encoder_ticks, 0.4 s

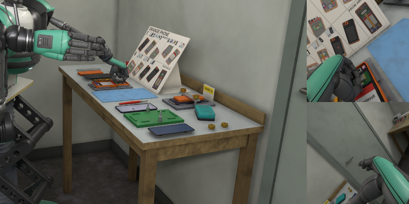R joints 21 18 55 139 -105 92 -120, 393 -346 1167, 54 82 -20, 84 -54 9, 96, tips 15 -12 123, 21 106 124, 4 106 125, -13 107 122, -28 104 102. L joints 97 109 -112 130 35 -52 71, 387 454 836, 4 2 -100, -87 -49 -5, 0, tips 17 -41 107, 19 -52 108, 6 -44 74, -9 -40 66, -21 -39 59. Torso joints 226. Camera 645 -1410 1354, -4 95 -31, 100 7 7
2287,2253,2679,3624,856,3090,680,96,15,-12,123,21,106,124,4,106,125,-13,107,122,-28,104,102,3155,3286,774,3522,2452,1451,2860,0,17,-41,107,19,-52,108,6,-44,74,-9,-40,66,-21,-39,59,226

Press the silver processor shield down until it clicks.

2287,2253,2674,3625,853,3088,681,96,15,-12,123,21,106,124,4,106,125,-13,107,122,-28,104,102,3147,3268,753,3505,2424,1468,2890,0,19,-51,101,22,-41,101,6,-44,69,-10,-40,61,-21,-39,56,226
